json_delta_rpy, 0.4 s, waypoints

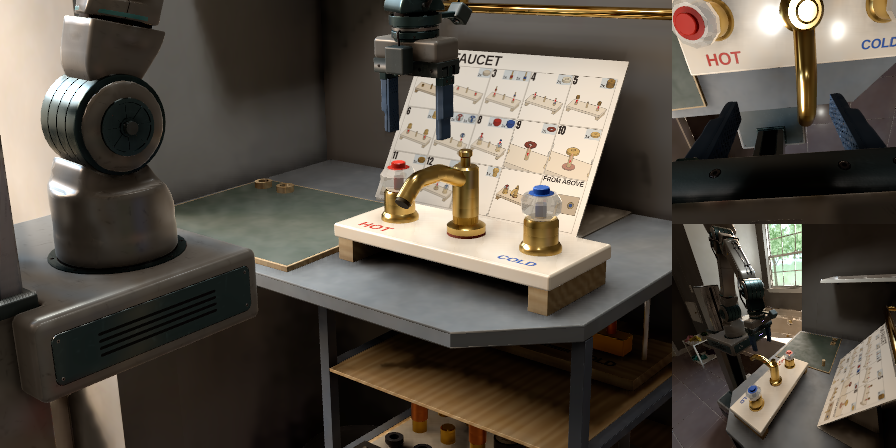R 458 -147 227, 1 0 -100, -2 -100 0, 80. Base. Camera -558 -961 496, 69 66 -30, 68 -73 -4

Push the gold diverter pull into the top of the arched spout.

{"arm": {"position": {"x": -70.3, "y": 26.2, "z": 23.9}, "rotation": {"roll": 0.2, "pitch": 0.3, "yaw": 0.0}}}
